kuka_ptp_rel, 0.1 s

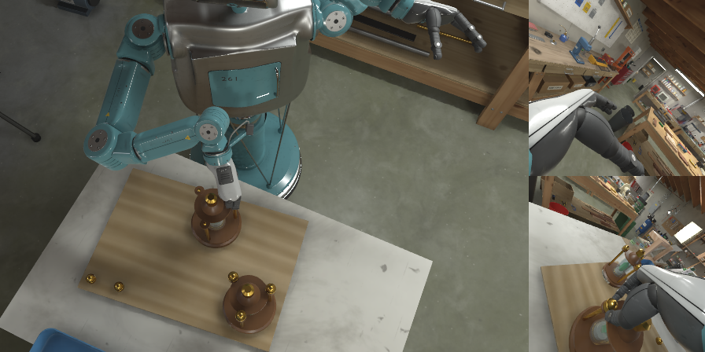R joints 88 28 -63 117 52 -105 70, 503 -86 170, -1 0 -100, 100 5 -1, 9, tips 13 30 124, 15 63 125, 7 45 64. L joints 38 132 20 134 -102 94 3, 382 423 500, 96 22 -15, 25 -94 23, 96, tips 15 12 123, 21 -106 124, 4 -106 125. Torso joints 251. Camera 1025 -99 1437, -41 7 -91, 16 99 0

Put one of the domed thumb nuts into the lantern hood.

R: PTP_REL {A1 5.04, A2 -2.88, A3 -6.12, A4 -3.87, A5 4.22, A6 -3.14, A7 13.21}
R: GRIP(0.0)
L: PTP_REL {A1 -0.10, A2 -0.03, A3 -0.08, A4 0.22, A5 -0.09, A6 0.00, A7 0.24}
SET_torso({t1 1.3})
